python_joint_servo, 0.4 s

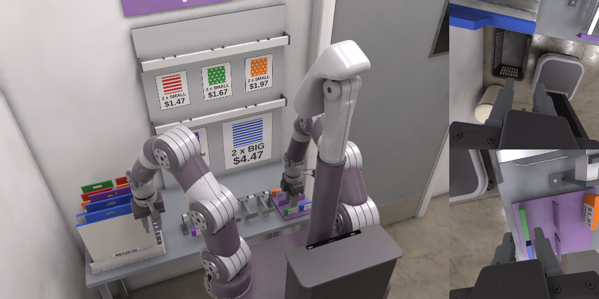R joints 1 40 19 103 -1 17 -90, 436 -193 93, 1 0 -100, 100 1 1, 30. L joints 31 9 17 115 0 39 -30, 341 355 266, 0 0 -100, 0 -100 0, 30. Torso joints 670. Base. Camera -511 324 1184, 77 -21 -61, -30 -95 -6
right.servo_j([0.010, 0.706, 0.334, 1.793, -0.015, 0.301, -1.572])
right.gripper.move(0.030)
left.servo_j([0.532, 0.164, 0.291, 2.000, -0.007, 0.685, -0.528])
left.gripper.move(0.030)
torso.move(0.670)
base.move(0.000, 0.000, 0.000)

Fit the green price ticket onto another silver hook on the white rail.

right.servo_j([0.009, 0.804, 0.355, 1.726, -0.018, 0.259, -1.559])
